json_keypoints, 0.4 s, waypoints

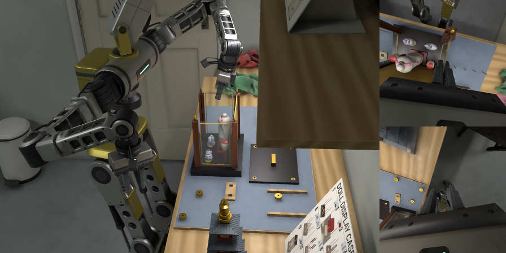R 283 -481 303, 0 0 -100, -70 -72 0, 31. L 325 187 233, -25 -5 -97, -20 98 0, 2. Base. Camera 840 -1437 1186, -31 78 -54, 94 33 -6
{"right": {"points": [283.1, -481.2, 423.5, 301.0, -463.1, 303.5, 265.8, -499.3, 303.4]}, "left": {"points": [354.8, 193.7, 349.4, 322.4, 198.4, 233.4, 326.9, 176.5, 233.4]}, "base": [0.0, 0.0, 0.000]}

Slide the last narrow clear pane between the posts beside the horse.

{"right": {"points": [282.6, -481.4, 423.4, 300.6, -463.3, 303.5, 265.3, -499.5, 303.4]}, "left": {"points": [354.6, 193.5, 335.1, 322.4, 197.4, 219.1, 326.5, 177.4, 219.1]}}
